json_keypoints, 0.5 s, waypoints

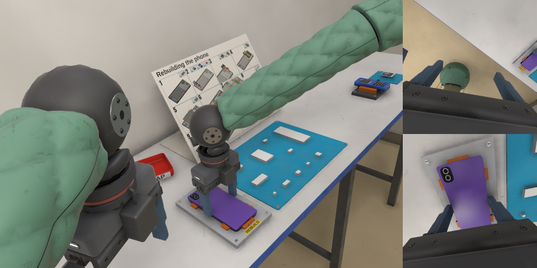R 772 -450 30, 0 0 -100, -38 -92 0, 76. L 729 -108 243, 0 0 -100, 0 -100 0, 110. Camera 516 69 569, 41 -75 -51, -91 -40 -13
{"right": {"points": [772.9, -450.6, 150.1, 790.9, -406.1, 30.1, 754.0, -494.7, 30.1]}, "left": {"points": [729.4, -108.1, 363.0, 729.2, -172.8, 242.8, 729.2, -42.8, 243.1]}}

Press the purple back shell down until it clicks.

{"right": {"points": [773.3, -450.4, 152.8, 794.2, -399.0, 32.9, 751.6, -501.4, 32.8]}, "left": {"points": [729.5, -107.8, 363.0, 729.3, -172.5, 242.8, 729.2, -42.5, 243.1]}}
